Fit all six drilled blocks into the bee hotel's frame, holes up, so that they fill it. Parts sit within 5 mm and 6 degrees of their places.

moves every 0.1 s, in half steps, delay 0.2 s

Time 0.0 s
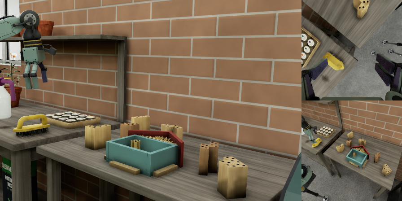C507 R395529560511599510498510401120e320509511

hold
B501497500
B504489500
B507481500
B509477500
B508481500
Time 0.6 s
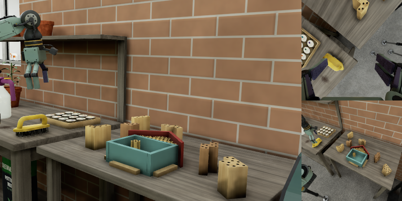C507 R397529559511599510498510401120e322509510

B504491500
hold
hold
hold
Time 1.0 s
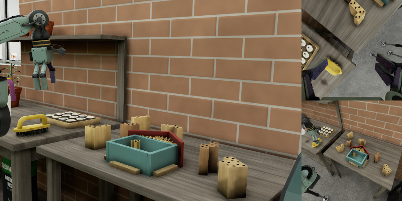C507 R405529555510599510498510401120e330509507

hold
hold
hold
R512502499500512500460e505488498
R528504498499526502460e513478502
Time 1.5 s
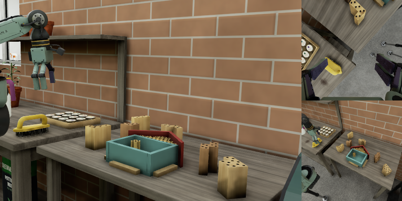C507 R404529556511599510498510401120e329509507

R548508497498548504460e529492528
R569514496498568504500e544510551
R580518495498580504500e557520564
R586516494498584504500e564502556
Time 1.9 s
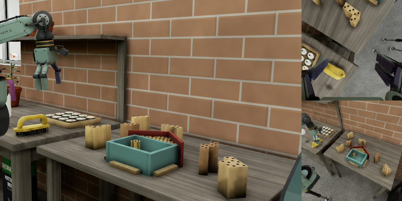C507 R410529555511599507478509403120e333506509

R589516493498586504462e568490547
R589516495501586503500e575500551
R587516496501586503500e581516554
R585516495499586502500e581504543
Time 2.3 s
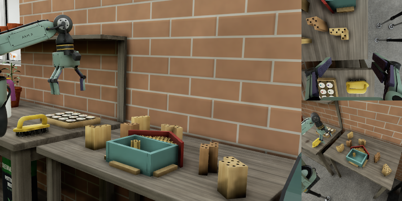C507 R428533554509600498425506434102e346507521

R586516494499586502500e582492532
R589514493499588502500e590502534
R588516495496588503500e593504529
R587518496496586503500e596492519
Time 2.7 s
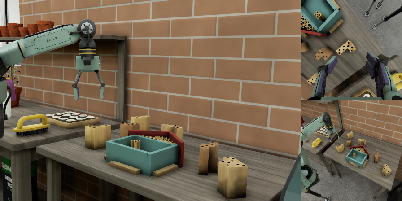C507 R447537553504600493400504494079e364508531

R587516496496586503500e598494513
R585514495496586504500e608506512
R588516495496588507500e610496499
R585518495498586508500e608490489
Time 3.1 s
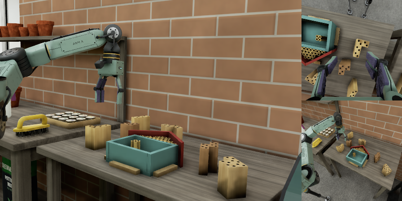C507 R466540552496599489417502555079e386508536

R584514497497586510500e614496483
R584516497498586513500e615496475
R586516498501586516500e614488461
R583516499504584518500e608486453
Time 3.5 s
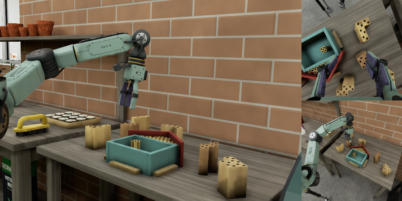C507 R484543551483598492468502595079e411507535

R585516500506586519500e602496448
R584516502511586519500e592504450
R584516502515584519500e580508453
R581516503520582519500e561506459
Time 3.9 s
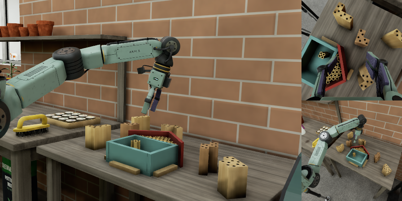C507 R503547551470595508530501595079e435506525

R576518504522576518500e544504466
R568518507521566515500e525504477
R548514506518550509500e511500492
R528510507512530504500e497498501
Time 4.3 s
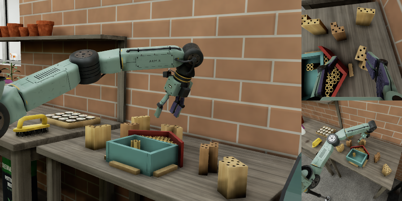C507 R520551551470587538579501562079e450508516

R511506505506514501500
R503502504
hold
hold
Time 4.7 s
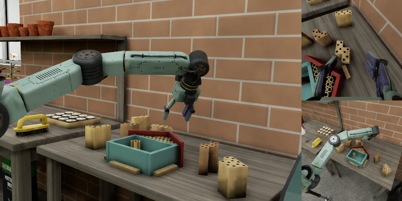C507 R527553552477582552592501539079e451508514

R491504500501502498500
R479508501
R468518506500502500500
R462530514498502499500
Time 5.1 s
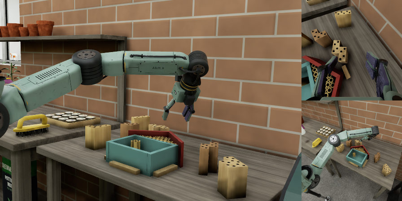C507 R527554552478582553592500539079e450508515

R467540521498502499500
R476542526500502500484
R487532521
R494522513e496504504
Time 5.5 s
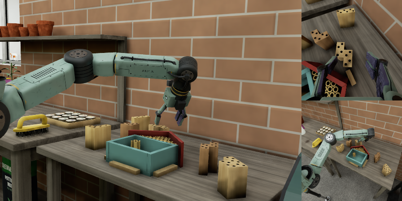C507 R519560555479582553593499537079e442508522

R498518508498500499472
hold
hold
hold
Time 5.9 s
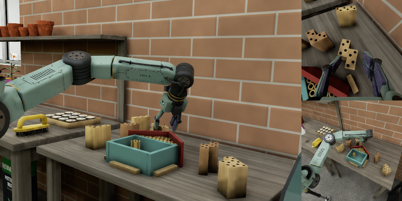C507 R517564558479582553593500537058e440509523

hold
hold
R500500500501500498506
hold
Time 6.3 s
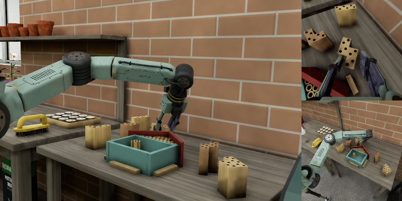C507 R518565558479582553593500537046e440510524

R500500500500500500500
hold
R500498500500500500527
R500492500
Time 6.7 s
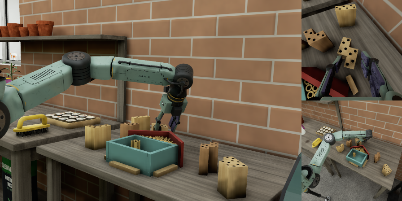C507 R518565558479582553593499537052e440510524

R502482496
R505470489
R508462479
R509460473
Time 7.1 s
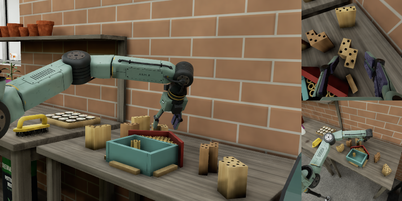C507 R518562558480582553593499537075e440509523

R510464471
R508474479
R506486487
R503494495
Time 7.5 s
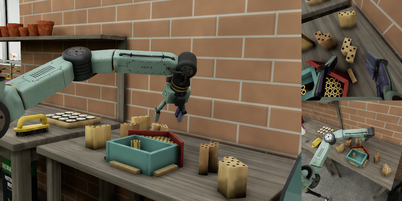C507 R520554552480582553593499537079e442506521

R501498498
hold
hold
R496500503500504500500
R491502504500508500500e483490507
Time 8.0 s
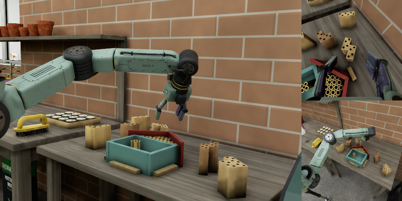C507 R520553551480582553593499537079e443505520

R485504508500514500500e470486514
R478508513499522502500e458488521
R472520524499526502500
R472534533500526500500e444514537
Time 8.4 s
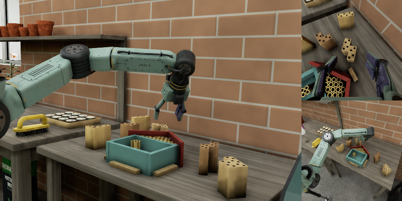C507 R519553552483582555595499531079e439503521

R479540534500518500500e459534538
R487542531500510500484
R493532523
R496520516
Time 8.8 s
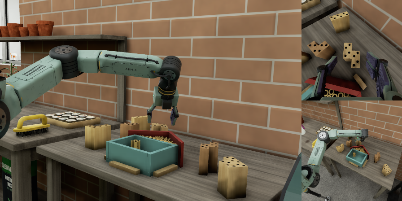C507 R513559558492582557599500514079e428506529

R499508506
hold
hold
R500500500500500500483
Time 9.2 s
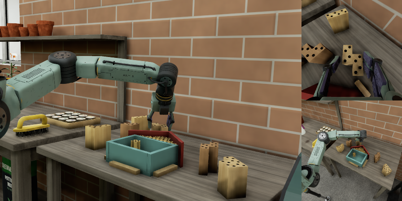C507 R512564562493582557599500513063e426509531

hold
hold
hold
hold
hold
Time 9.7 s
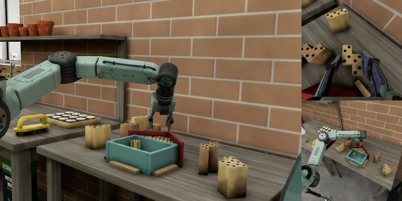C507 R512564562493582557599500513055e426509531

hold
hold
R500488500
R500470500
R500444496500502500500
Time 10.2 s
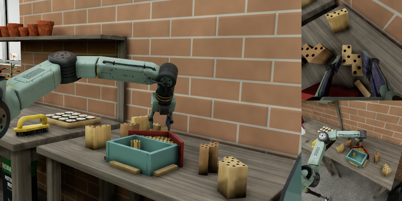C507 R512564562493582557599500513055e426509531

R499426488500504500500
R496416476500508500500
R496412464502514501500e487472491
R493422443502520501500e478476496
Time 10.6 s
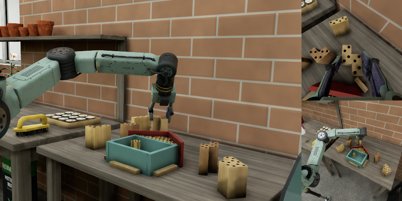C507 R512554561494582557599500511055e426505529

R490440426499526502500e470474496
R488466411499532502500e467476499
R487486402500536500500e469490504
R487498397500536500500e481518515
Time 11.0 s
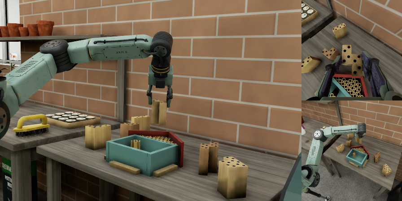C507 R511537549502582558600500496055e421499528

R487502400499536502500e490524515
R487504400499536502500e490514511
R487506397497536501500e493506505
R487510400497536501500e498506504
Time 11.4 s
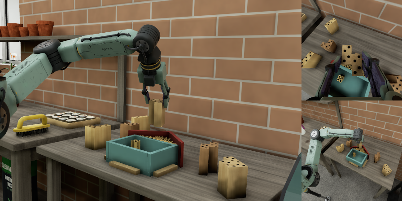C507 R508535528517581556595500470055e416500530

R487518404499536502500e504508502
R489528414499530502500e507510504
R494534432497524501500e510512503
R496532460497514501500e506514505
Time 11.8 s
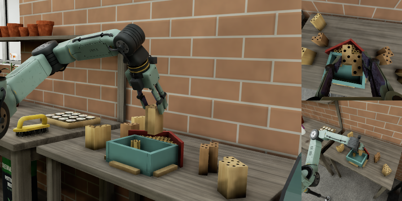C507 R505537506531581549584501445055e415501531

R498528481500506500500
R499518493500502500500
R501510498
hold
